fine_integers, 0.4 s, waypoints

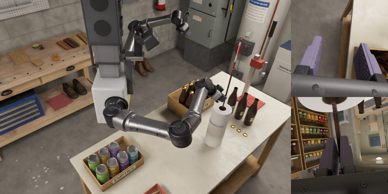R 639 -79 379, 74 18 -64, -24 97 0, 7. L 480 575 472, 47 36 -81, 61 -79 0, 54. Base. Camera 242 -1130 1264, -3 76 -65, 100 4 -1
63949,-7946,37940,-2774,22548,1242,729,47973,57482,47168,-26635,-9086,-8654,5360,0,0,0

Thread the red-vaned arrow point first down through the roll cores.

63930,-7940,35703,-2747,22564,1334,730,47980,57478,47173,-26553,-9121,-8672,5360,41,0,-1
